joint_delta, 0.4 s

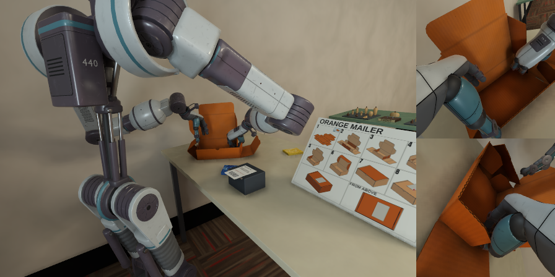R joints 52 35 -64 78 91 -47 -94, 712 -80 31, 46 13 -88, -28 96 0, 0, tips 19 47 152, 32 64 153, 6 65 153. L joints 31 36 -50 123 11 -84 71, 553 66 143, 7 -17 -98, -98 -18 -4, 109, tips 21 7 153, 30 -123 154, 5 -123 155. Torso joints 571. Base. Camera -433 -581 481, 82 50 -29, 50 -86 -9

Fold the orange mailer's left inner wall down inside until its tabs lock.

R498491499481504499488500t506529488i496485493m501489495 L423493549565420401650499t500499500i500500500m500501500 T498 B500500500
